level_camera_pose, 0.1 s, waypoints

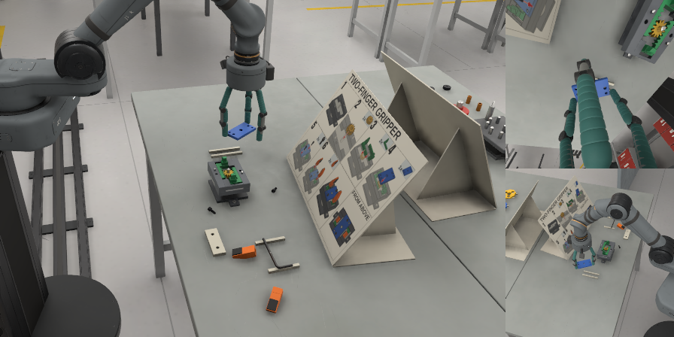R 15 694 1176, 1 100 0, -17 0 -99, 91. Base. Camera 777, 3 57 82, 100 -6 0
R504673544501600500483500401091 B500500500

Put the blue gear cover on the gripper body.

R500670525500600499460500409082
